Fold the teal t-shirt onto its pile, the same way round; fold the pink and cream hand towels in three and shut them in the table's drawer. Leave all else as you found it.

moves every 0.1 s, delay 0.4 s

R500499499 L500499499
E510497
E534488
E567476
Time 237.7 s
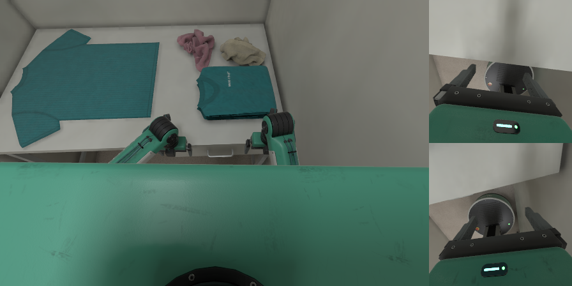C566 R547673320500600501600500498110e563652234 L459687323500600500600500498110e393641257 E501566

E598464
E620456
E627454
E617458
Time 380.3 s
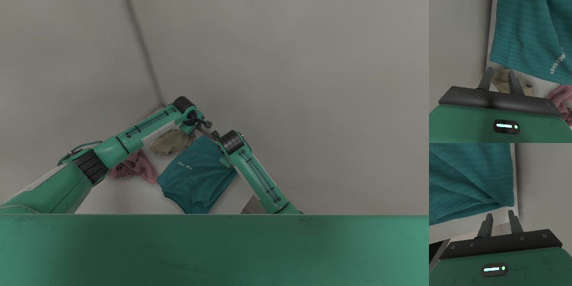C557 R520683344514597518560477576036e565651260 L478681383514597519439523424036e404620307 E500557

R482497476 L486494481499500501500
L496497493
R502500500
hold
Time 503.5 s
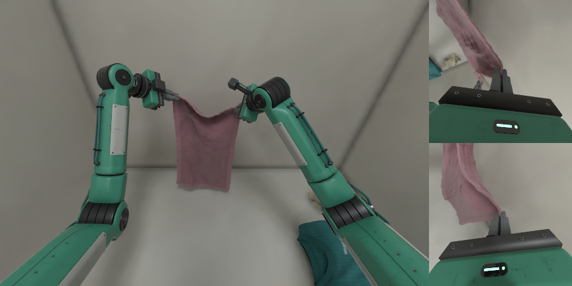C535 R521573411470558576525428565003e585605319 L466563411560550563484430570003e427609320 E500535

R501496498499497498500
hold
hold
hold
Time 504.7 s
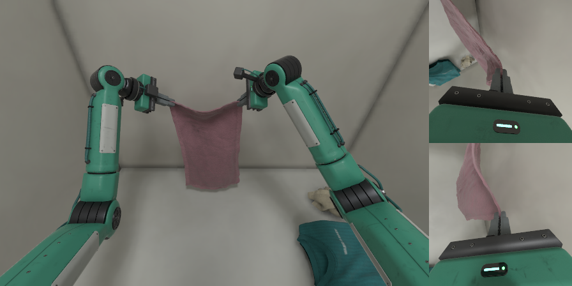C535 R523567409463566566501429571003e589595323 L462567410567553552500430571003e422609320 E500535

hold
hold
hold
hold
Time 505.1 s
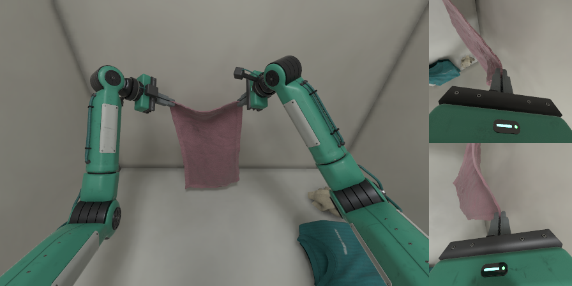C535 R523567409463566566501429571003e589595323 L462567410567553552500430571003e422609320 E500535

hold
hold
hold
hold
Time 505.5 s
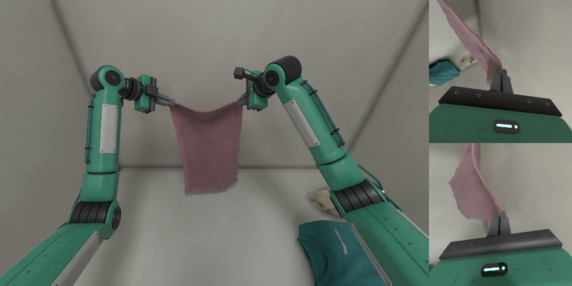C535 R523567409463566566501429571003e589595323 L462567410567553552500430571003e422609320 E500535

hold
hold
hold
hold
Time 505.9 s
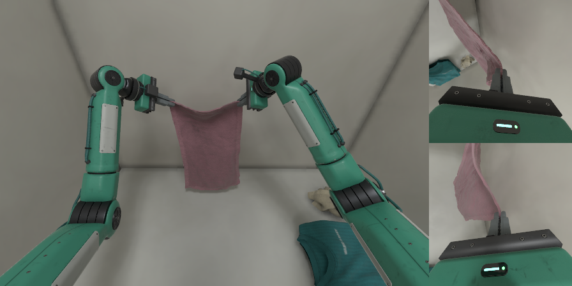C535 R523567409463566566501429571003e589595323 L462567410567553552500430571003e422609320 E500535

hold
hold
hold
hold
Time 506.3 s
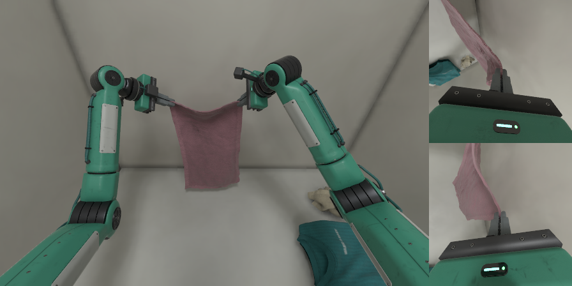C535 R523567409463565566501429571003e589595323 L462567410567553552500430571003e422609320 E500535

hold
hold
hold
hold
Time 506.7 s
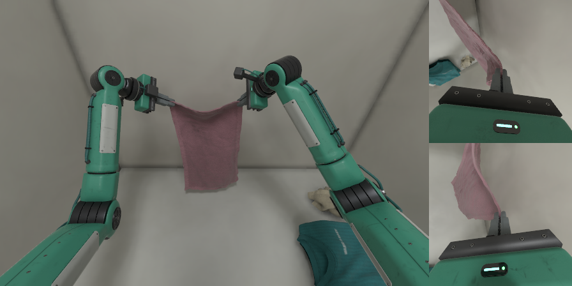C535 R523567409463565566501429571003e589595323 L462567410567553552500430571003e422609320 E500535

hold
hold
hold
hold
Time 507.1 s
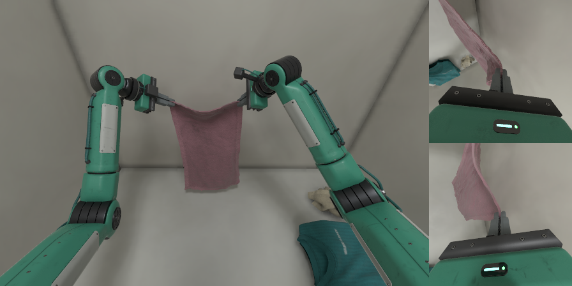C535 R523567409463565566501429571003e589595323 L462567410567553552500430571003e422609320 E500535

hold
hold
hold
hold
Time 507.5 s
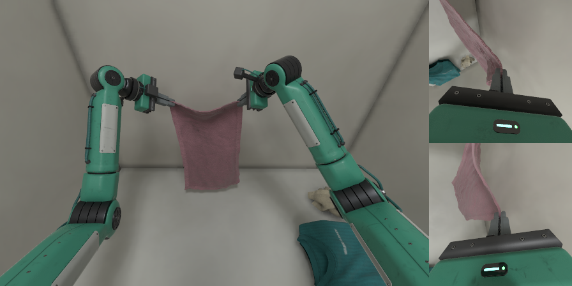C535 R523567409463565566501429571003e589595323 L462567410567553552500430571003e422609320 E500535

hold
R503505496 L499504495
R505510493499500500500 L497510493499500500500
R506513491 L496513491
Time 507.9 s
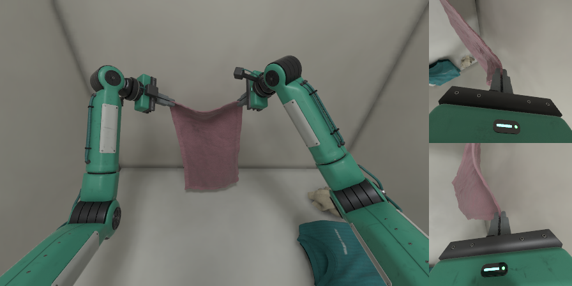C535 R523567409463565566501429571003e589595323 L462567410567553552500430571003e422609320 E500535

R505514489498500499500 L497513489498501500500
R504515487 L498515487
R503515486498499500500 L498516486498500500500
R501518484498499500500 L499518483498500500500
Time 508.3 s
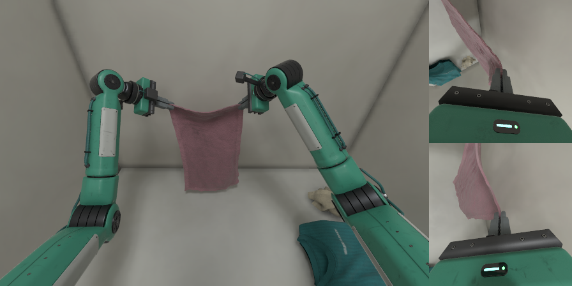C535 R524570408463566565501430571003e590597322 L462570408567553552500430572003e422611319 E500535

R500519481498500500500 L500519481498500500500
R500520478497500500500 L500520478498500500500
R501521475497500500500 L500521475497501500500e494519482
R500522472498500500500 L500522472
